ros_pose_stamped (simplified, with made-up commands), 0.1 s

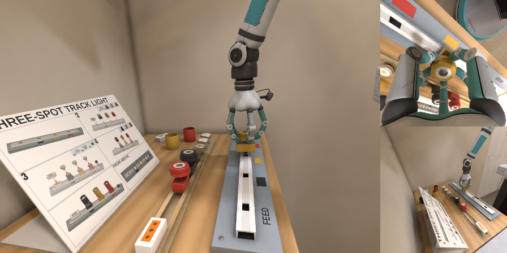R 461 -164 105, 0 0 -100, 9 100 0, 50, tips 0 -33 146, 31 -10 145, 19 26 146, -19 27 146, -32 -11 146. Base. Camera 314 497 318, 45 -86 -25, -89 -45 -8
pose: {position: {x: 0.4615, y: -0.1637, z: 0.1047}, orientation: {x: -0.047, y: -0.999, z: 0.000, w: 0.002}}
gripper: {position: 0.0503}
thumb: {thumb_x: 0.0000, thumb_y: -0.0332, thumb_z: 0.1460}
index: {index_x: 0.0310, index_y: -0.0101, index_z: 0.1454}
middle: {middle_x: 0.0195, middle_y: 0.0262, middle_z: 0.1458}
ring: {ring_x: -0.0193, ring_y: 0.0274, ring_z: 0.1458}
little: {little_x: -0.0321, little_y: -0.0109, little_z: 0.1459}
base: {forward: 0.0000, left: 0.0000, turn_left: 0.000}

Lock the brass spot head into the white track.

pose: {position: {x: 0.4615, y: -0.1632, z: 0.0970}, orientation: {x: -0.048, y: -0.999, z: 0.000, w: 0.002}}
gripper: {position: 0.0358}
thumb: {thumb_x: 0.0000, thumb_y: -0.0111, thumb_z: 0.1350}
index: {index_x: 0.0034, index_y: -0.0013, index_z: 0.1306}
middle: {middle_x: 0.0000, middle_y: 0.0030, middle_z: 0.1298}
ring: {ring_x: -0.0029, ring_y: 0.0016, ring_z: 0.1298}
little: {little_x: -0.0029, little_y: -0.0007, little_z: 0.1289}
